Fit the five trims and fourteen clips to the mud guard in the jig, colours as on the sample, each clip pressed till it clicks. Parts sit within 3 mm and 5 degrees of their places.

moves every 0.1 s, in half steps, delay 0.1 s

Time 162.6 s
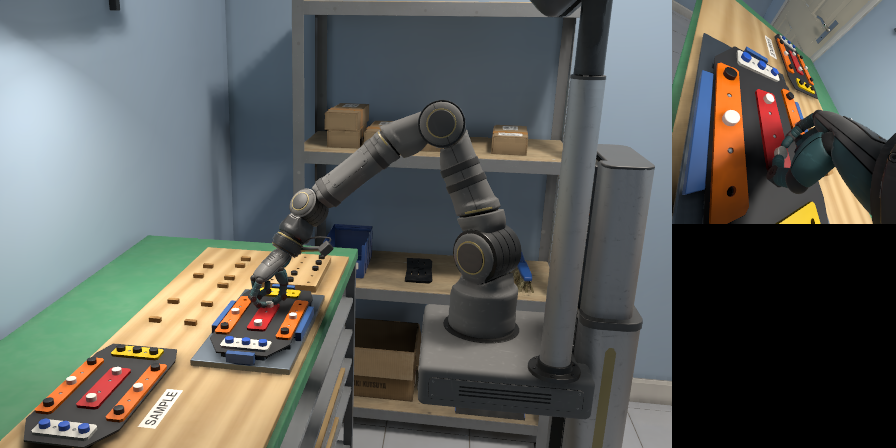C516 R466637566500600500419500442007t515525590i515552592m505538553e551546581

hold
Ri500502500m500499502
R500496502m500500505
R500488502m500500505
R498482502t500504500i500496500m500500508
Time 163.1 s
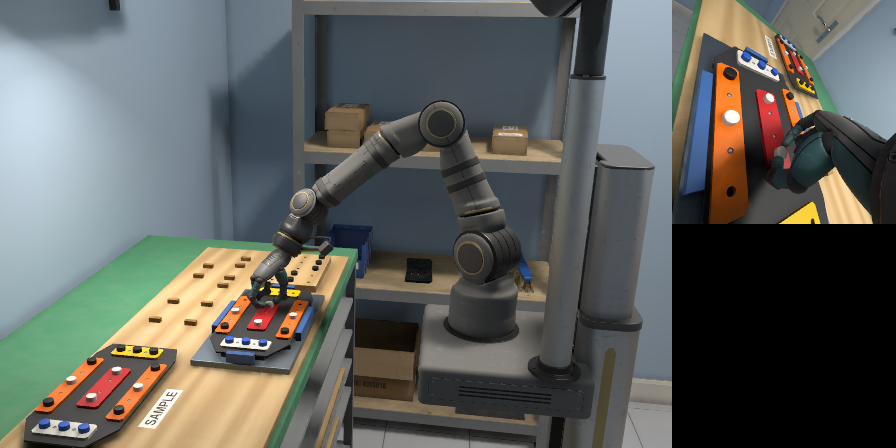C516 R466636566500600500419500442010t515523590i515555592m505537555e551546581

R498484500t500505500i500495500
Ri500495500
Ri501495500m500500501
R500502502i501495500
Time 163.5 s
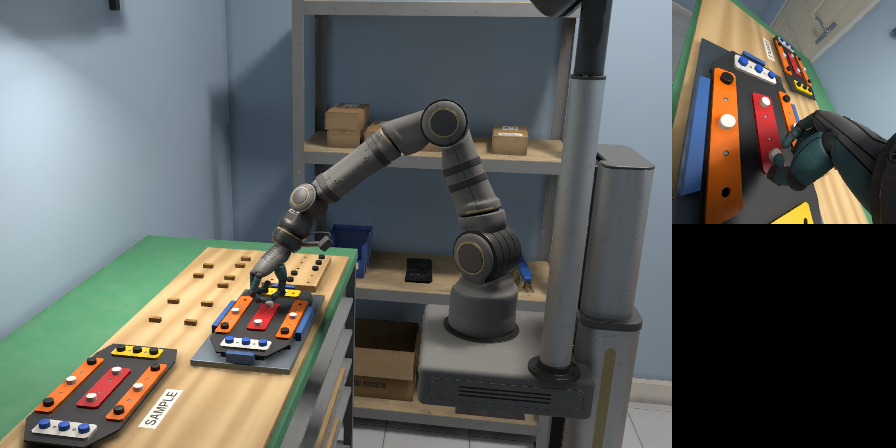C516 R466634566500600500419500442004t515527590i515551592m505537562e551545580

Rt500501500i501495500
R500506502t500503500i500495500
R500510500t500504500i500496499
R500514500t500504500
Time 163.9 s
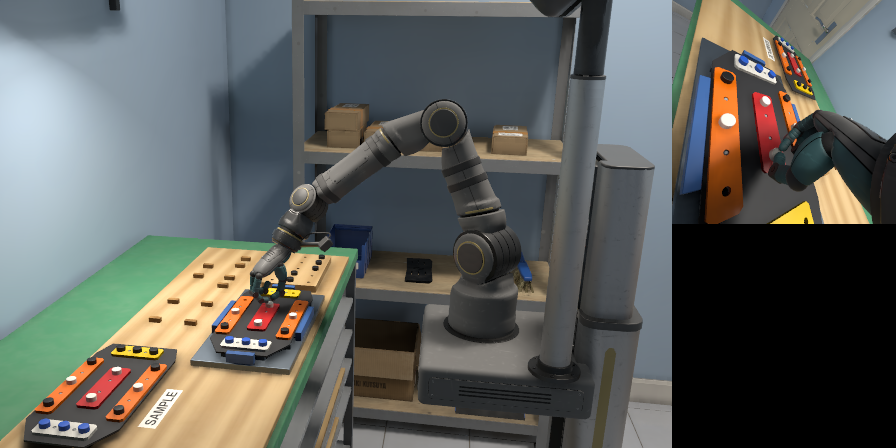C516 R466634566500600500419500442000t515529591i516545592m505537562e551545580

R500516500t500504500
R500520500t500503500
R500524500t500503501
R500524500
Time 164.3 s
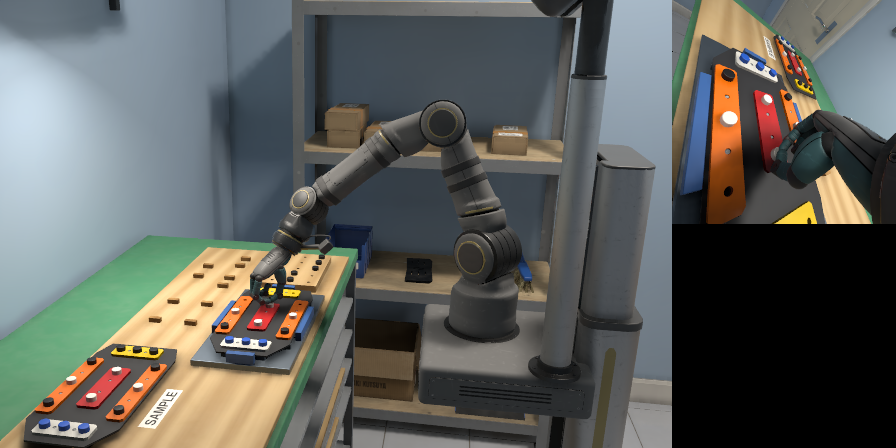C516 R466636566500600500419500442000t514533589i516543590m505537562e551546581

R500524500
hold
Ri500499502
hold
